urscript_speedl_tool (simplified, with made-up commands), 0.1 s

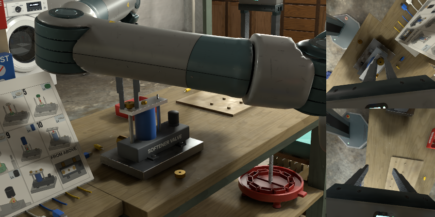R 289 298 1411, 0 100 0, -73 0 68, 90. L -102 361 1102, 0 100 0, -100 0 -6, 25. Base. Camera 538, -1 32 95, 100 4 0

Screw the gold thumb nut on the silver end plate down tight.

right: speedl(in_tool([0.000, 0.000, 0.000, 0.00, 0.00, 0.00]), a=5)
right: rq_move(75)
left: speedl(in_tool([0.009, -0.002, 0.000, 0.00, 0.00, 0.00]), a=5)
left: rq_move(179)
set_base([0.000, 0.000, 0.00])
